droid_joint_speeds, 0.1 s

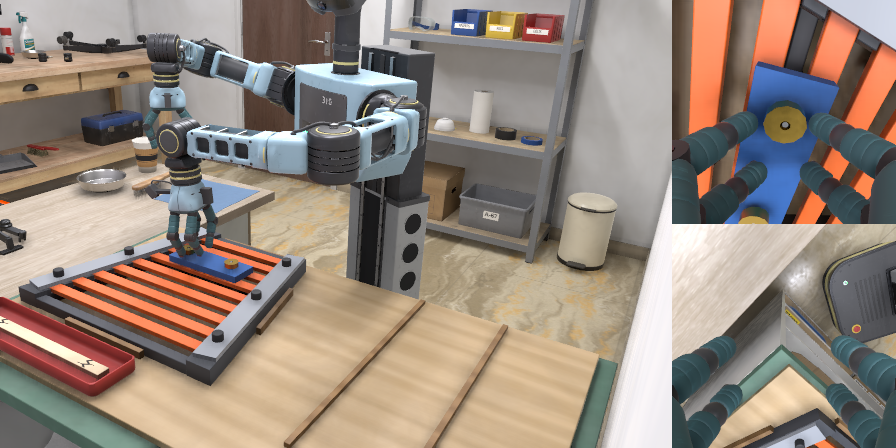R joints 112 64 -93 118 -74 100 75, 400 -241 198, 0 0 -100, -94 34 0, 60, tips 19 -38 131, 19 38 131, -19 37 131, -19 -38 131. L joints 89 30 -91 89 -90 94 -81, 491 115 76, -6 7 -100, -78 -63 0, 32, tips 19 23 130, 19 -25 131, -19 -19 129, -19 19 129. Torso joints 658. Base. Camera 914 1172 587, -54 -75 -38, -82 57 4

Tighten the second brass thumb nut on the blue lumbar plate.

[0.02, -0.01, 0.02, -0.02, 0.03, 0.03, 0.00, 0.46, 0.000, 0.000, 0.000, 0.000, 0.000, 0.000, 0.000, 0.000, 0.000, 0.000, 0.000, 0.000, 0.01, 0.03, 0.03, 0.03, 0.16, -0.10, 2.16, 0.70, 0.000, 0.000, 0.000, 0.000, 0.000, 0.000, 0.000, -0.013, 0.004, 0.000, 0.000, 0.000, -0.015, 0.000, 0.000, 0.00]
